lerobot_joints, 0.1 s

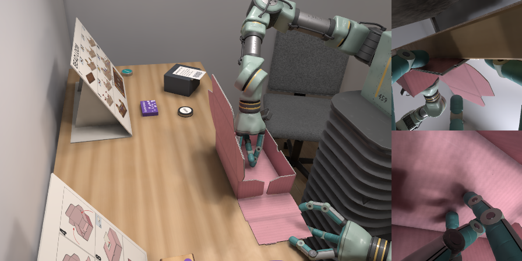R joints 107 24 -122 102 -88 57 143, 488 -56 22, 1 26 -97, 2 97 26, 34, tips 0 33 130, 11 12 155, -24 7 153. L joints 72 73 -119 123 -83 -32 81, 447 208 23, 67 -72 -17, 70 70 -17, 73, tips 0 45 147, 38 -22 146, -38 -22 146. Torso joints 262. Base. Camera 850 680 675, -21 -79 -57, -97 23 4
{"right_j1.pos": 106.8, "right_j2.pos": 24.2, "right_j3.pos": -122.1, "right_j4.pos": 101.6, "right_j5.pos": -87.8, "right_j6.pos": 57.4, "right_j7.pos": 143.0, "right_grip.pos": 24, "right_thumb_x.pos": 0.0, "right_thumb_y.pos": 33.5, "right_thumb_z.pos": 130.1, "right_index_x.pos": 11.1, "right_index_y.pos": 12.2, "right_index_z.pos": 154.7, "right_middle_x.pos": -24.2, "right_middle_y.pos": 6.6, "right_middle_z.pos": 153.0, "left_j1.pos": 72.4, "left_j2.pos": 73.2, "left_j3.pos": -119.2, "left_j4.pos": 122.7, "left_j5.pos": -82.9, "left_j6.pos": -31.7, "left_j7.pos": 80.9, "left_grip.pos": 51, "left_thumb_x.pos": 0.0, "left_thumb_y.pos": 44.5, "left_thumb_z.pos": 146.5, "left_index_x.pos": 38.2, "left_index_y.pos": -22.2, "left_index_z.pos": 146.4, "left_middle_x.pos": -38.2, "left_middle_y.pos": -22.4, "left_middle_z.pos": 146.3, "t1.pos": 261.9, "forward.pos": 0.0, "left.pos": 0.0, "turn_left.pos": 0.0}

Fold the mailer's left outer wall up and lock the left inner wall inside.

{"right_j1.pos": 105.6, "right_j2.pos": 23.2, "right_j3.pos": -123.2, "right_j4.pos": 100.8, "right_j5.pos": -89.0, "right_j6.pos": 57.0, "right_j7.pos": 144.0, "right_grip.pos": 25, "right_thumb_x.pos": 0.0, "right_thumb_y.pos": 33.3, "right_thumb_z.pos": 130.4, "right_index_x.pos": 10.7, "right_index_y.pos": 6.7, "right_index_z.pos": 154.5, "right_middle_x.pos": -31.9, "right_middle_y.pos": 6.6, "right_middle_z.pos": 154.9, "left_j1.pos": 75.7, "left_j2.pos": 74.5, "left_j3.pos": -116.8, "left_j4.pos": 125.0, "left_j5.pos": -78.1, "left_j6.pos": -26.8, "left_j7.pos": 79.8, "left_grip.pos": 51, "left_thumb_x.pos": 0.0, "left_thumb_y.pos": 44.5, "left_thumb_z.pos": 146.6, "left_index_x.pos": 38.5, "left_index_y.pos": -22.4, "left_index_z.pos": 146.4, "left_middle_x.pos": -38.5, "left_middle_y.pos": -22.6, "left_middle_z.pos": 146.3, "t1.pos": 261.4, "forward.pos": 0.1, "left.pos": 0.0, "turn_left.pos": 0.0}
